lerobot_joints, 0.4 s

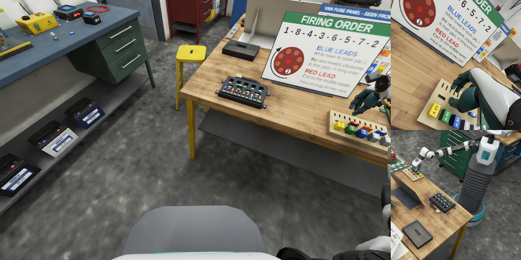R joints 33 57 79 41 -78 18, 503 -634 100, 0 0 -100, 87 -49 0, 19, tips 15 30 125, 24 63 125, 6 63 126, -10 40 66, -21 39 59. Torso joints 301. Base. Camera 101 -7 531, 59 0 -81, -1 -100 0
{"j1.pos": 32.8, "j2.pos": 57.2, "j3.pos": 79.1, "j4.pos": 40.9, "j5.pos": -77.5, "j6.pos": 18.1, "grip.pos": 19, "thumb_x.pos": 15.2, "thumb_y.pos": 29.8, "thumb_z.pos": 124.6, "index_x.pos": 23.9, "index_y.pos": 63.4, "index_z.pos": 125.3, "middle_x.pos": 6.2, "middle_y.pos": 63.5, "middle_z.pos": 125.6, "ring_x.pos": -9.6, "ring_y.pos": 40.1, "ring_z.pos": 65.8, "little_x.pos": -21.0, "little_y.pos": 39.4, "little_z.pos": 59.2, "t1.pos": 301.0, "forward.pos": 0.0, "left.pos": 0.0, "turn_left.pos": 0.0}

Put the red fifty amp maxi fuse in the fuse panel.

{"j1.pos": 29.6, "j2.pos": 61.5, "j3.pos": 74.6, "j4.pos": 46.4, "j5.pos": -71.8, "j6.pos": 15.0, "grip.pos": 19, "thumb_x.pos": 15.1, "thumb_y.pos": 29.7, "thumb_z.pos": 124.6, "index_x.pos": 24.3, "index_y.pos": 63.9, "index_z.pos": 126.1, "middle_x.pos": 6.5, "middle_y.pos": 63.2, "middle_z.pos": 125.6, "ring_x.pos": -9.7, "ring_y.pos": 40.4, "ring_z.pos": 65.2, "little_x.pos": -20.7, "little_y.pos": 39.5, "little_z.pos": 59.2, "t1.pos": 301.0, "forward.pos": 0.1, "left.pos": 0.1, "turn_left.pos": 0.0}
